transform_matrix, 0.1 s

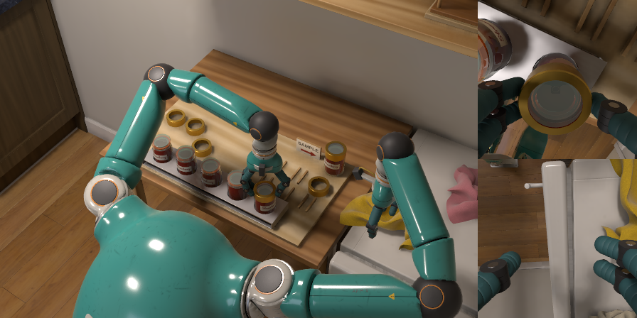R 379 -336 213, 0 0 -100, 100 0 0, 63, tips 0 -41 146, 12 40 146, -12 40 147. L 392 -14 104, 0 -1 -100, 37 -93 1, 50, tips 0 33 145, 12 -34 147, -12 -34 147. Base. Camera -513 -597 1383, 55 40 -73, 56 -83 -4
right matrix: 0.004 1.000 -0.003 0.379 1.000 -0.004 0.002 -0.336 0.002 -0.003 -1.000 0.213; gripper: 0.063; thumb: 0.000 -0.041 0.146; index: 0.012 0.040 0.146; middle: -0.012 0.040 0.147
left matrix: 0.930 0.369 0.001 0.392 0.369 -0.930 -0.006 -0.014 -0.001 0.006 -1.000 0.104; gripper: 0.050; thumb: 0.000 0.033 0.145; index: 0.012 -0.034 0.147; middle: -0.012 -0.034 0.147
base: 0.000 0.000 0.000

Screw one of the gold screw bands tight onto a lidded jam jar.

right matrix: 0.004 1.000 -0.003 0.379 1.000 -0.004 0.002 -0.336 0.002 -0.003 -1.000 0.212
left matrix: 0.997 0.079 -0.001 0.391 0.079 -0.997 -0.006 -0.014 -0.002 0.006 -1.000 0.099; gripper: 0.035; thumb: 0.000 0.000 0.132; index: 0.012 -0.006 0.139; middle: -0.012 -0.006 0.139
